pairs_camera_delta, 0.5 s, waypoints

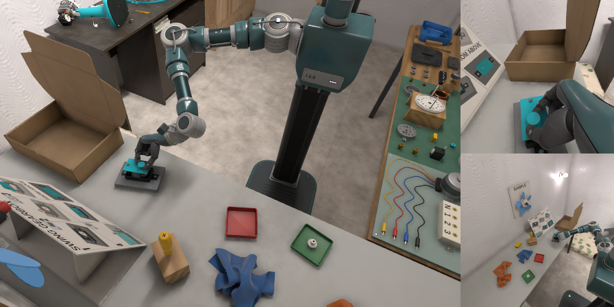R -293 34 972, -43 87 23, -80 -49 36, 9, tips 15 29 124, 16 63 125, 6 45 63, -10 42 56, -22 42 51. Base. Camera 1645, 5 -65 -76

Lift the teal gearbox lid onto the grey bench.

position x=+37 y=+29 z=-41 grip=-9 thumb thumb_x=+1 thumb_y=+14 thumb_z=-4 index index_x=+2 index_y=-13 index_z=-4 middle middle_x=+0 middle_y=+0 middle_z=+0 ring ring_x=-1 ring_y=+0 ring_z=+0 little little_x=+0 little_y=+0 little_z=+0
